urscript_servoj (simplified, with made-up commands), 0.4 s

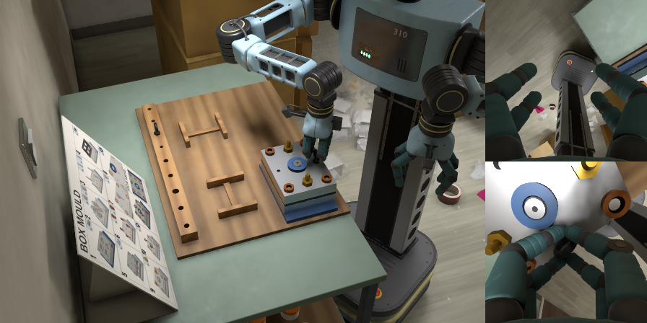R joints 82 21 -82 109 -95 97 65, 374 -6 117, -1 -1 -100, -92 -38 2, 0, tips 19 -8 130, 19 7 129, -19 7 131, -19 -6 130. L joints 109 66 -89 111 -75 105 -20, 420 279 247, -1 0 -100, 39 -92 0, 61, tips 19 39 131, 19 -39 131, -19 -38 131, -19 38 131. Torso joints 731. Base. Camera 1219 568 1037, -52 -51 -68, -68 73 -4
right: servoj([1.4260, 0.3606, -1.4369, 1.9068, -1.6616, 1.7000, 1.1421])
right: rq_move(255)
right: set_thumb([0.019, -0.008, 0.130])
right: set_index([0.019, 0.007, 0.129])
right: set_middle([-0.019, 0.007, 0.131])
right: set_ring([-0.019, -0.006, 0.130])
left: servoj([1.9051, 1.1511, -1.5456, 1.9419, -1.3132, 1.8276, -0.3469])
left: rq_move(116)
left: set_thumb([0.019, 0.039, 0.131])
left: set_index([0.019, -0.039, 0.131])
left: set_middle([-0.019, -0.038, 0.131])
left: set_ring([-0.019, 0.038, 0.131])
set_torso([0.731])
set_base([0.000, 0.000, 0.0000])

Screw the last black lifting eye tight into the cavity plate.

right: servoj([1.4737, 0.3563, -1.3917, 1.9060, -1.6023, 1.7435, 1.0321])
right: rq_move(247)
right: set_thumb([0.019, -0.010, 0.131])
right: set_index([0.019, 0.011, 0.131])
right: set_middle([-0.019, 0.009, 0.131])
right: set_ring([-0.019, -0.010, 0.132])
left: rq_move(115)
set_base([0.000, 0.000, 0.0004])
